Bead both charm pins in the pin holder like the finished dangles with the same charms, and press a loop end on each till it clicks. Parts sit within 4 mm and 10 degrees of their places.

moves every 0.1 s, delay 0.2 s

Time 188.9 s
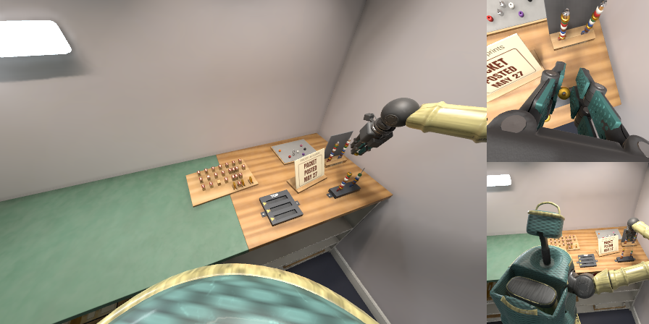C542 R629609388508591540598500480019e674532261

R514509489500494500500
R508504493500497500500
R502502497
hold
hold
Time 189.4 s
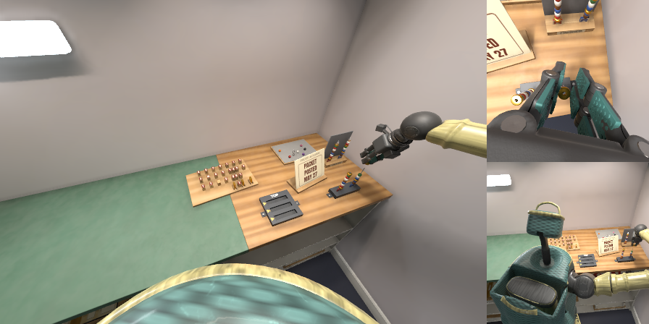C542 R639615382503591541600501492019e680543248

hold
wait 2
R499499500500499500500
hold
R499499500
hold
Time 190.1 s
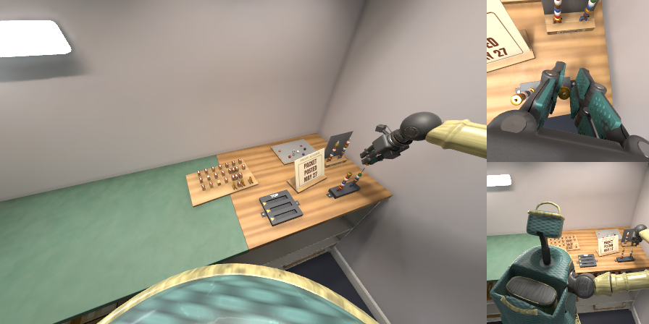C542 R638616382503591541600500493019e681543248

hold
R499506498
R499511496
R499511496
R499508498
R499506500
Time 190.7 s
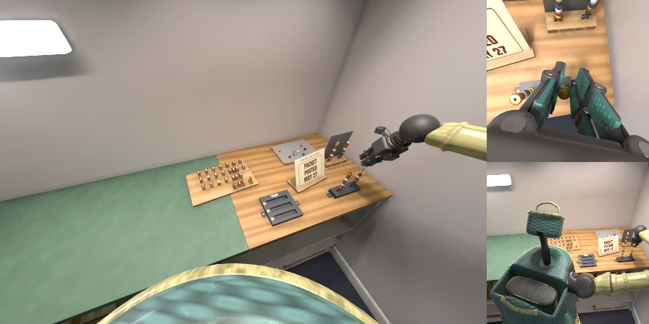C542 R638618381502591541600500493019e681544248

R499507500
R499512500
R499518500
R499518500
R499514500
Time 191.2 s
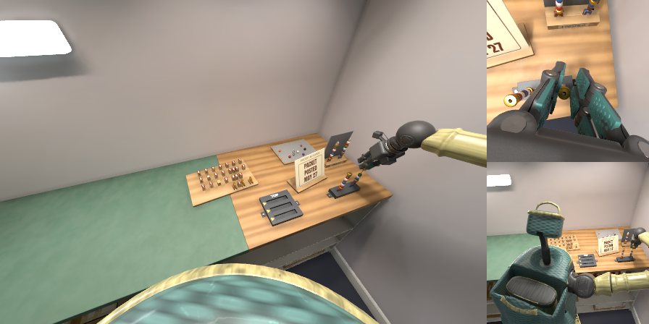C542 R638623381502591541600500493019e681545248

R499507499
hold
hold
hold
R500500500500500500506
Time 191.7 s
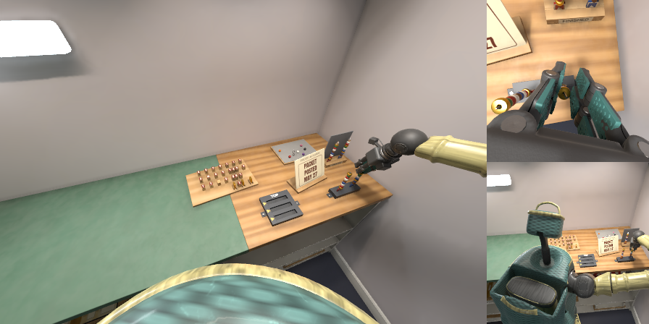C542 R638629381502591541600500493019e681546250

hold
R499499500
hold
R499497500
R499488500
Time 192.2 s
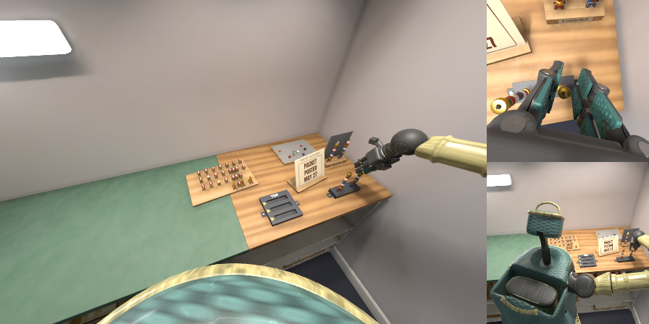C542 R638629381502591541600501493025e681546250

R499477500
R497469502500502499500
R494465505500504499500
R488468511500510500500
R483474516500516500500e488476524
